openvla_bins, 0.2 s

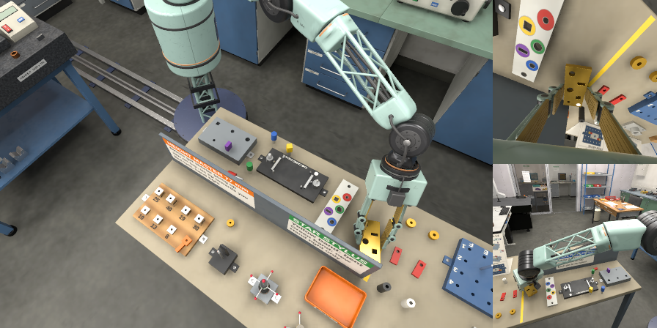R 372 217 861, -4 84 54, 98 15 -16, 57. Base. Camera 930, -6 -49 -87

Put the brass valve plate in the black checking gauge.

117 111 120 128 122 116 67 128 128 128
